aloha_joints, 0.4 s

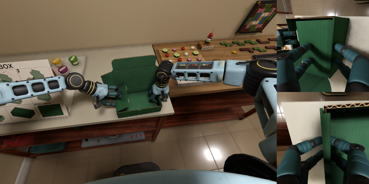R joints 82 39 -107 94 -99 68 147, 473 -167 25, 0 0 -100, 0 100 0, 4, tips 19 -5 124, 19 15 128, -19 17 128, -19 -2 129. L joints 87 46 -114 99 123 -33 -60, 464 57 85, 3 -67 -74, -3 74 -67, 48, tips 19 32 131, 19 -32 131, -19 -32 131, -19 32 131. Torso joints 775. Base. Head -7 55. Camera 123 -8 605, 57 -8 -81, -13 -99 0
[1.524, 0.796, -1.995, 1.735, 2.152, -0.581, -1.039, 0.43, 0.019, 0.032, 0.131, 0.019, -0.032, 0.131, -0.019, -0.032, 0.131, -0.019, 0.032, 0.131, 1.425, 0.682, -1.870, 1.634, -1.723, 1.189, 2.573, 0.03, 0.019, -0.005, 0.124, 0.019, 0.015, 0.128, -0.019, 0.017, 0.128, -0.019, -0.002, 0.129, 0.775, 0.000, 0.000, 0.000, -0.129, 0.952]

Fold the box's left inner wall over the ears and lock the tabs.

[1.760, 0.564, -2.201, 1.722, 1.986, -0.642, -0.663, 0.43, 0.019, 0.032, 0.131, 0.019, -0.032, 0.131, -0.019, -0.034, 0.131, -0.019, 0.033, 0.131, 1.419, 0.675, -1.872, 1.620, -1.716, 1.189, 2.556, 0.00, 0.019, 0.001, 0.121, 0.019, -0.009, 0.115, -0.019, -0.010, 0.114, -0.019, 0.030, 0.104, 0.772, 0.000, 0.000, 0.000, -0.129, 0.952]
